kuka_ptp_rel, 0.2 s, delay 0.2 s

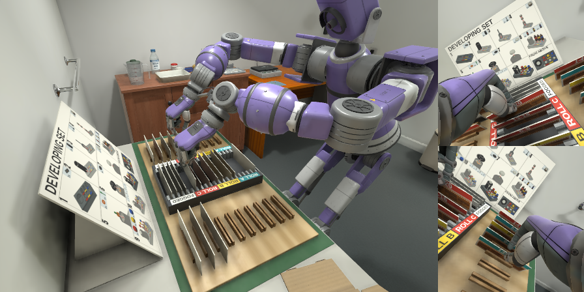R joints 130 48 -110 97 64 -54 60, 618 -208 936, 0 0 -100, 100 0 0, 1, tips 15 35 124, 16 59 125, 6 43 74, -10 40 66. L joints 113 18 -85 79 47 -72 74, 666 4 955, 9 -9 -99, -99 -10 -8, 0, tips 15 -41 124, 16 -52 126, 7 -44 63, -10 -43 56. Torso joints 395. Base. Camera 824 536 1348, -38 -76 -52, -90 44 0

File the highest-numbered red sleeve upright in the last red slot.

R: PTP_REL {A1 -0.37, A2 0.09, A3 0.24, A4 0.05, A5 -0.44, A6 0.04, A7 0.16}
R: GRIP(2.0)
L: PTP_REL {A1 0.10, A2 -1.25, A3 -0.92, A4 -0.78, A5 -0.78, A6 -1.07, A7 -0.18}
SET_torso({t1 -1.5})
